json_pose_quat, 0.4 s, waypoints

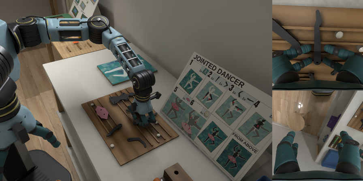R 562 -91 300, 0 0 -100, 0 100 0, 112, tips 19 -66 131, 19 66 131, -19 66 131, -19 -66 131. L 533 381 6, 0 0 -100, 94 -33 0, 25, tips 19 21 109, 19 -21 109, -19 -21 109, -19 21 109. Base. Camera 918 -184 711, -47 63 -62, 80 61 2
{"right": {"position": [0.562, -0.091, 0.300], "rotation": [0.001, 0.000, -1.000, 0.001], "gripper": 0.112, "thumb": [0.019, -0.066, 0.131], "index": [0.019, 0.066, 0.131], "middle": [-0.019, 0.066, 0.131], "ring": [-0.019, -0.066, 0.131]}, "left": {"position": [0.533, 0.381, 0.006], "rotation": [0.001, -0.816, -0.577, 0.000], "gripper": 0.025, "thumb": [0.019, 0.021, 0.109], "index": [0.019, -0.021, 0.109], "middle": [-0.019, -0.021, 0.109], "ring": [-0.019, 0.021, 0.109]}, "base": [0.000, 0.000, 0.000]}

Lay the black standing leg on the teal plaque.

{"right": {"rotation": [0.001, 0.000, -1.000, 0.000]}, "left": {"position": [0.533, 0.382, 0.005], "rotation": [0.001, -0.816, -0.578, -0.001], "gripper": 0.016, "thumb": [0.019, 0.017, 0.109], "index": [0.019, -0.016, 0.109], "middle": [-0.019, -0.016, 0.109], "ring": [-0.019, 0.016, 0.109]}}
